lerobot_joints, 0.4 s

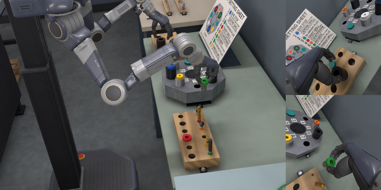R joints 40 45 -44 81 46 -79 -21, 582 -234 984, 0 0 -100, 86 51 0, 26, tips 18 25 124, 24 67 125, 7 66 125, -10 43 56, -22 41 51. L joints 58 21 -35 94 39 -84 -42, 477 328 917, 1 0 -100, -91 41 -1, 55, tips 15 -12 125, 24 -82 126, 6 -82 125, -10 -40 66, -21 -39 60. Torso joints 662. Base. Camera 302 -1462 1820, 2 81 -58, 99 -8 -9
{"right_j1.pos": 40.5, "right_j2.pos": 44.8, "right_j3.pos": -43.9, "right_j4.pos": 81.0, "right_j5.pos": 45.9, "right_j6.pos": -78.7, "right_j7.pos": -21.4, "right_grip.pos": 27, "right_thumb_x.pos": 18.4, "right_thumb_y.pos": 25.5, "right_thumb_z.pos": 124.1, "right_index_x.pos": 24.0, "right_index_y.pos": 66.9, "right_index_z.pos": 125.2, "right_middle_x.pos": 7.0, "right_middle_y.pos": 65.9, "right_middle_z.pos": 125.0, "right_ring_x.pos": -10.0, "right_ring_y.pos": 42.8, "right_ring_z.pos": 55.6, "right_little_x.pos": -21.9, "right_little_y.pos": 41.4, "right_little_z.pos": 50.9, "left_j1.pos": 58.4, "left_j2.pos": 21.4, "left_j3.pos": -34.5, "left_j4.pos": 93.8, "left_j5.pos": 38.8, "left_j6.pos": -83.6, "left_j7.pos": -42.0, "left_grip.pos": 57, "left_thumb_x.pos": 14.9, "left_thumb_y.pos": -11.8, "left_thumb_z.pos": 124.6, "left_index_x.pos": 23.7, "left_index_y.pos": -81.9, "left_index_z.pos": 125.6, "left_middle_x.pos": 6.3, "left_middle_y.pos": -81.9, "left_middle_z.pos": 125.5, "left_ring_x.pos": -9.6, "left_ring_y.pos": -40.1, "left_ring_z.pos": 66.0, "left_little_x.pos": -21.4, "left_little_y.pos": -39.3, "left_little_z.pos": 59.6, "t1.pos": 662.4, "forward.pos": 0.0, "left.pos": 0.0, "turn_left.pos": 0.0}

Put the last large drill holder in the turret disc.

{"right_j1.pos": 26.0, "right_j2.pos": 50.2, "right_j3.pos": -44.6, "right_j4.pos": 74.5, "right_j5.pos": 41.5, "right_j6.pos": -74.3, "right_j7.pos": -9.9, "right_grip.pos": 11, "right_thumb_x.pos": 19.4, "right_thumb_y.pos": 62.5, "right_thumb_z.pos": 109.1, "right_index_x.pos": 21.4, "right_index_y.pos": 46.4, "right_index_z.pos": 118.2, "right_middle_x.pos": 5.7, "right_middle_y.pos": 46.7, "right_middle_z.pos": 116.0, "right_ring_x.pos": -10.5, "right_ring_y.pos": 42.3, "right_ring_z.pos": 55.7, "right_little_x.pos": -21.5, "right_little_y.pos": 41.4, "right_little_z.pos": 50.9, "left_j1.pos": 60.7, "left_j2.pos": 19.1, "left_j3.pos": -33.7, "left_j4.pos": 89.0, "left_j5.pos": 38.8, "left_j6.pos": -80.6, "left_j7.pos": -48.6, "left_grip.pos": 57, "left_thumb_x.pos": 14.7, "left_thumb_y.pos": -11.5, "left_thumb_z.pos": 124.9, "left_index_x.pos": 23.6, "left_index_y.pos": -82.4, "left_index_z.pos": 125.4, "left_middle_x.pos": 6.3, "left_middle_y.pos": -82.4, "left_middle_z.pos": 125.6, "left_ring_x.pos": -9.7, "left_ring_y.pos": -40.2, "left_ring_z.pos": 66.0, "left_little_x.pos": -21.1, "left_little_y.pos": -39.4, "left_little_z.pos": 59.7, "t1.pos": 662.8, "forward.pos": 0.1, "left.pos": 0.0, "turn_left.pos": 0.0}
